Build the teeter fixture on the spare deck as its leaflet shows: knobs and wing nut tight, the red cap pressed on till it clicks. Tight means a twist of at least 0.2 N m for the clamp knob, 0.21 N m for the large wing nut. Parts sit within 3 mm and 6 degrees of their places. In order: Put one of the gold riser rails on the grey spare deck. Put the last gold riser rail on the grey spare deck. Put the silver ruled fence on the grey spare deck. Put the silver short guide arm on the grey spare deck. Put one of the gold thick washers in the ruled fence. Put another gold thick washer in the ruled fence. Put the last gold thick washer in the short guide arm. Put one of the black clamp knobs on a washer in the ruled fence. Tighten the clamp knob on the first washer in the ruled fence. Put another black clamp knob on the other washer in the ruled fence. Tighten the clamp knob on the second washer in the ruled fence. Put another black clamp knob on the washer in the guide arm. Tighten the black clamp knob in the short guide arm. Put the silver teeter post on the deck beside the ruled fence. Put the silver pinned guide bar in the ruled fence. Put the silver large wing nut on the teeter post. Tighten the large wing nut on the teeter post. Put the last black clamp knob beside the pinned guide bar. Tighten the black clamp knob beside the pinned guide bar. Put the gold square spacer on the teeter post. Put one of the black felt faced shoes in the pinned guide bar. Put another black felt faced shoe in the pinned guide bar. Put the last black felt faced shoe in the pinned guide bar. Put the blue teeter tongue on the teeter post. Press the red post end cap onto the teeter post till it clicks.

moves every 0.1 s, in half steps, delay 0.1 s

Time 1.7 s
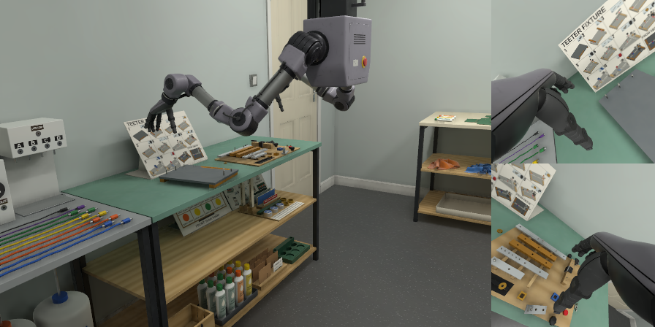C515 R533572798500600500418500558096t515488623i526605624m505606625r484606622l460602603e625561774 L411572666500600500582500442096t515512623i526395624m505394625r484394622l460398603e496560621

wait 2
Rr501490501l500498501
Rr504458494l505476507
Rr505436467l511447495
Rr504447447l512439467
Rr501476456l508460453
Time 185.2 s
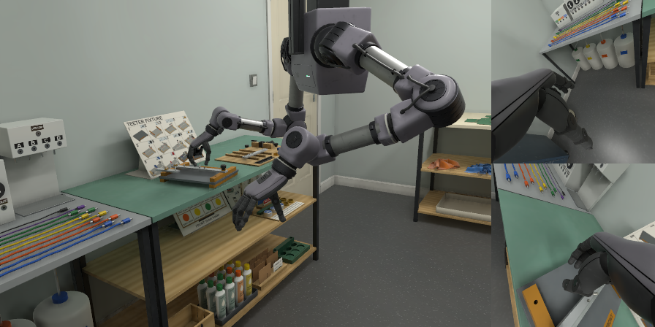C515 R446610668500600501401501483031t515524624i523570625m505570625r489540566l473537559e549575684 L506603487500600500599500517096t515512623i526395624m505394625r484394622l460398603e605529469

R525500577498428499500
R540500589498432499500
R549500598498440499500
R555500598498448499500
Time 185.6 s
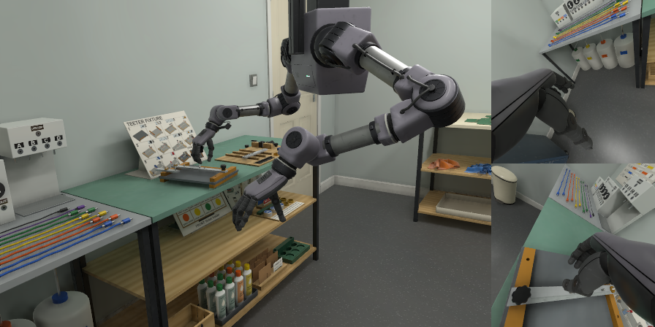C515 R450610683500600501423501436031t515524624i523570625m505570625r489540566l473537559e546550717 L506603487500600500599500517096t515512623i526395624m505394625r484394622l460398603e605529469

R558500597498454499500
R559498600498456499500
R560498598499460497500
R561498594499462497500
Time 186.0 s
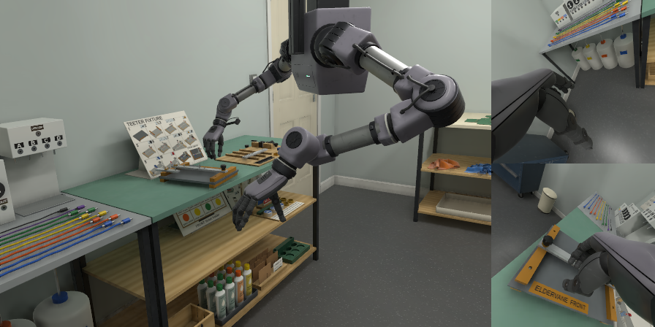C515 R462611703499600501451500413031t515524624i523570625m505570625r489540566l473537559e538516733 L506603487500600500599500517096t515512623i526395624m505394625r484394622l460398603e605529469

R564498593499466497500
R562498588499468497500
R556498581501472498500
R551498568501476498500
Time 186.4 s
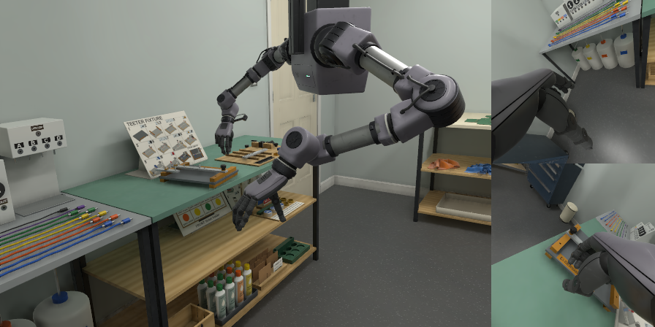C515 R475610723499600500475500403031t515524624i523570625m505570625r489540566l473537559e532505733 L506603487500600500599500517096t515512623i526395624m505394625r484394622l460398603e605529469

R541498555501482498500
R531500540502488496500
R517500521502494496500
hold
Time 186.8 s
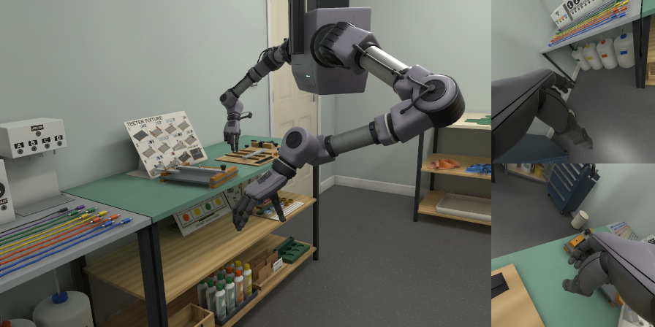C515 R483610735499600500489500401031t515524624i523570625m505570625r489540566l473537559e533505734 L506603487500600500599500517096t515512623i526395624m505394625r484394622l460398603e605529469

hold
hold
B501499499
B503493493
B507483484
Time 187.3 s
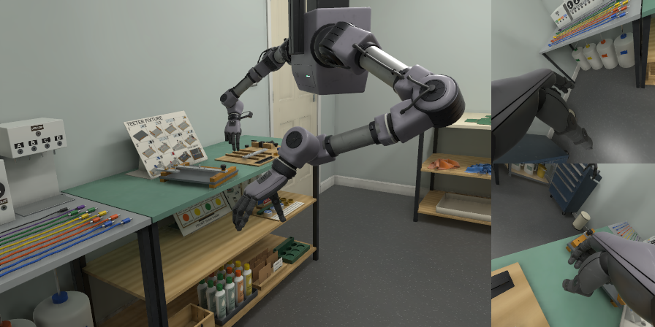C515 R484610736500600501490501401031t515524624i523570625m505570625r489540566l473537559e533505734 L506603487500600500599500517096t515512623i526395624m505394625r484394622l460398603e605529469

B512473474
B516464465
B519456458
B522448451
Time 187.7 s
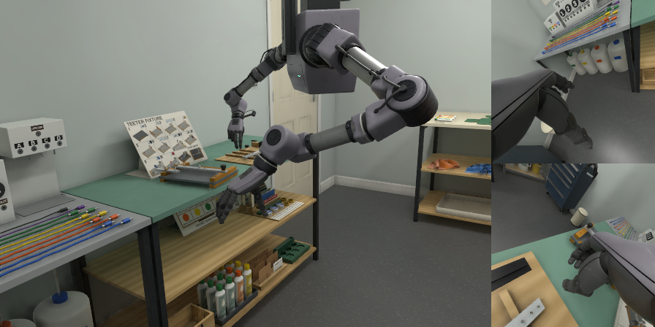C515 R488610751500600501483501402031t515524624i523570625m505570625r489540566l473537559e536505745 L492603501500600500600500510096t515512623i526395624m505394625r484394622l460398603e590529476

B524443446
R499500502 B525439442
B525438441
B525439442
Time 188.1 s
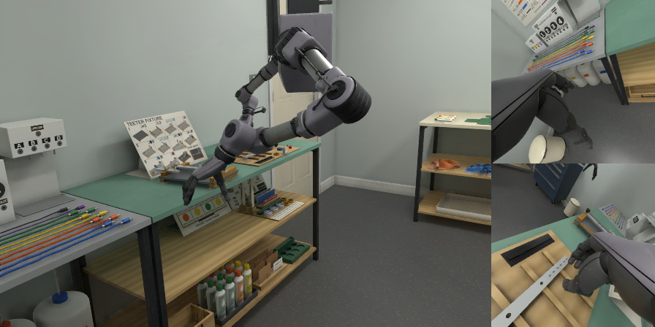C515 R500610785500600501467501406031t515524624i523570625m505570625r489540566l473537559e547505771 L464603537500600500600500494096t515512623i526395624m505394625r484394622l460398603e557529497

B525441444
B524443445
R500498500500498500500 B522448450
R503500499 B519456458
